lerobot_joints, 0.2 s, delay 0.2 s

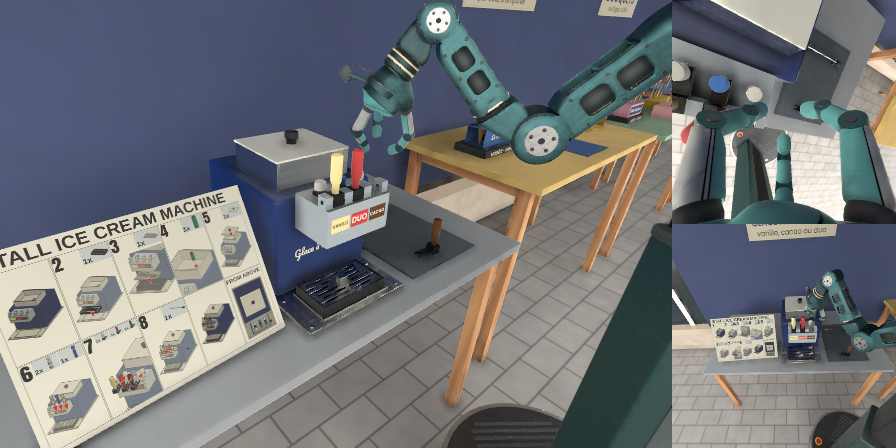R joints -75 34 103 9 -103 133, 249 475 1065, 39 2 -92, 45 -88 17, 45, tips 0 -31 152, 27 15 152, -27 16 152. Torso joints 751. Base. Camera -567 617 1312, 88 -7 -47, -5 -100 5
{"j1.pos": -74.7, "j2.pos": 34.1, "j3.pos": 103.1, "j4.pos": 8.6, "j5.pos": -102.6, "j6.pos": 133.1, "grip.pos": 31, "thumb_x.pos": 0.0, "thumb_y.pos": -30.8, "thumb_z.pos": 152.0, "index_x.pos": 26.8, "index_y.pos": 15.5, "index_z.pos": 152.1, "middle_x.pos": -27.0, "middle_y.pos": 15.6, "middle_z.pos": 152.2, "t1.pos": 750.6, "forward.pos": 0.0, "left.pos": 0.0, "turn_left.pos": 0.0}

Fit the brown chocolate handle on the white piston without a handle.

{"j1.pos": -63.0, "j2.pos": 20.0, "j3.pos": 111.0, "j4.pos": 21.3, "j5.pos": -101.0, "j6.pos": 111.1, "grip.pos": 31, "thumb_x.pos": 0.0, "thumb_y.pos": -30.9, "thumb_z.pos": 152.0, "index_x.pos": 26.7, "index_y.pos": 15.0, "index_z.pos": 152.1, "middle_x.pos": -26.9, "middle_y.pos": 15.8, "middle_z.pos": 152.1, "t1.pos": 750.7, "forward.pos": 0.1, "left.pos": 0.0, "turn_left.pos": 0.0}
